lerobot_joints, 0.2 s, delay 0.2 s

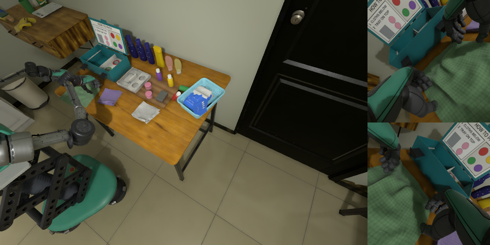R joints 60 17 -61 92 25 -73 42, 568 36 748, 0 0 -100, 94 33 0, 34, tips 15 23 124, 21 71 125, 4 72 125, -13 72 122, -28 74 109. L joints 35 49 -34 112 36 -67 29, 540 209 742, 0 1 -100, -98 21 0, 34, tips 15 -22 125, 21 -71 125, 4 -72 126, -13 -72 122, -28 -74 109. Torso joints 172. Base. Camera 230 -888 1528, 42 30 -86, 48 -87 -7
{"right_j1.pos": 59.7, "right_j2.pos": 17.4, "right_j3.pos": -61.5, "right_j4.pos": 92.3, "right_j5.pos": 24.7, "right_j6.pos": -73.1, "right_j7.pos": 42.2, "right_grip.pos": 35, "right_thumb_x.pos": 15.0, "right_thumb_y.pos": 22.7, "right_thumb_z.pos": 124.2, "right_index_x.pos": 21.0, "right_index_y.pos": 70.8, "right_index_z.pos": 125.0, "right_middle_x.pos": 3.8, "right_middle_y.pos": 71.7, "right_middle_z.pos": 125.2, "right_ring_x.pos": -12.7, "right_ring_y.pos": 71.9, "right_ring_z.pos": 121.8, "right_little_x.pos": -27.5, "right_little_y.pos": 73.8, "right_little_z.pos": 108.8, "left_j1.pos": 35.1, "left_j2.pos": 49.1, "left_j3.pos": -34.1, "left_j4.pos": 112.0, "left_j5.pos": 35.7, "left_j6.pos": -66.7, "left_j7.pos": 28.9, "left_grip.pos": 36, "left_thumb_x.pos": 15.0, "left_thumb_y.pos": -22.4, "left_thumb_z.pos": 124.5, "left_index_x.pos": 21.2, "left_index_y.pos": -71.4, "left_index_z.pos": 125.3, "left_middle_x.pos": 4.1, "left_middle_y.pos": -71.6, "left_middle_z.pos": 125.5, "left_ring_x.pos": -12.5, "left_ring_y.pos": -71.8, "left_ring_z.pos": 121.6, "left_little_x.pos": -27.9, "left_little_y.pos": -73.6, "left_little_z.pos": 109.2, "t1.pos": 171.9, "forward.pos": 0.0, "left.pos": 0.0, "turn_left.pos": 0.0}

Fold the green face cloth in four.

{"right_j1.pos": 58.3, "right_j2.pos": 17.2, "right_j3.pos": -62.1, "right_j4.pos": 90.7, "right_j5.pos": 23.3, "right_j6.pos": -70.7, "right_j7.pos": 42.5, "right_grip.pos": 35, "right_thumb_x.pos": 15.1, "right_thumb_y.pos": 22.5, "right_thumb_z.pos": 124.2, "right_index_x.pos": 21.0, "right_index_y.pos": 70.9, "right_index_z.pos": 125.0, "right_middle_x.pos": 3.9, "right_middle_y.pos": 71.7, "right_middle_z.pos": 125.1, "right_ring_x.pos": -12.7, "right_ring_y.pos": 72.0, "right_ring_z.pos": 121.8, "right_little_x.pos": -27.5, "right_little_y.pos": 74.0, "right_little_z.pos": 108.8, "left_j1.pos": 34.3, "left_j2.pos": 48.7, "left_j3.pos": -34.5, "left_j4.pos": 111.0, "left_j5.pos": 34.7, "left_j6.pos": -65.2, "left_j7.pos": 28.8, "left_grip.pos": 36, "left_thumb_x.pos": 15.2, "left_thumb_y.pos": -22.3, "left_thumb_z.pos": 124.5, "left_index_x.pos": 21.2, "left_index_y.pos": -71.5, "left_index_z.pos": 125.3, "left_middle_x.pos": 4.1, "left_middle_y.pos": -71.7, "left_middle_z.pos": 125.5, "left_ring_x.pos": -12.5, "left_ring_y.pos": -71.9, "left_ring_z.pos": 121.6, "left_little_x.pos": -27.9, "left_little_y.pos": -73.8, "left_little_z.pos": 109.1, "t1.pos": 171.9, "forward.pos": 0.0, "left.pos": 0.0, "turn_left.pos": 0.0}
